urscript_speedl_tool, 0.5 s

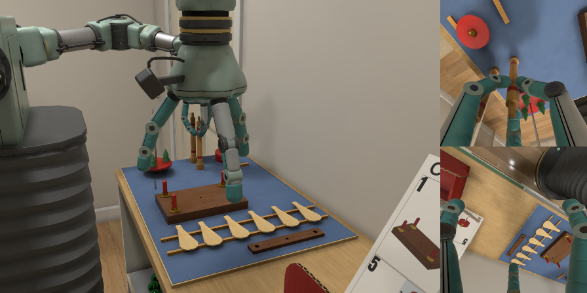R -17 176 443, 0 100 0, -39 0 92, 142, tips 0 -82 147, 71 41 147, -71 41 147. L -61 318 1065, 0 100 0, 39 0 -92, 10, tips 0 12 146, 12 -7 146, -12 -7 146. Base. Camera 447, 0 32 95, 100 0 0

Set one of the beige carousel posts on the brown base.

speedl(in_tool([0.000, 0.000, 0.000, 0.00, 0.00, 0.00]), a=5) # right
rq_move(0) # right
set_thumb([0.000, 0.000, 0.000]) # right
set_index([0.000, 0.000, 0.000]) # right
set_middle([0.000, 0.000, 0.000]) # right
speedl(in_tool([-0.005, 0.017, -0.090, 0.00, 0.00, 0.00]), a=5) # left
rq_move(255) # left
set_thumb([0.000, 0.000, 0.000]) # left
set_index([0.000, 0.000, 0.000]) # left
set_middle([0.000, 0.000, 0.000]) # left
set_base([0.000, 0.000, 0.000])
